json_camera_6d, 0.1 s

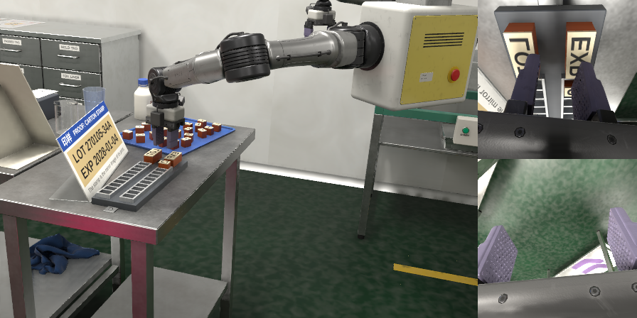R 305 -458 2068, -5 94 35, 86 -14 50, 94. L -204 -49 1520, -5 94 35, 88 20 -43, 35. Base. Camera 572, 5 -94 -35
{"right": {"position": [0.305, -0.458, 2.068], "rotation": [-0.512, -0.321, 0.797, 0.858, -0.139, 0.495], "gripper": 0.094}, "left": {"position": [-0.204, -0.049, 1.520], "rotation": [0.472, -0.286, 0.834, 0.880, 0.202, -0.429], "gripper": 0.035}, "base": [0.000, 0.000, 0.000]}

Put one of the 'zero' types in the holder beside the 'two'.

{"right": {"position": [0.305, -0.458, 2.068], "rotation": [-0.512, -0.321, 0.796, 0.857, -0.139, 0.496], "gripper": 0.094}, "left": {"position": [-0.206, -0.072, 1.580], "rotation": [0.733, -0.204, 0.649, 0.679, 0.283, -0.678], "gripper": 0.035}, "base": [0.000, 0.000, 0.000]}
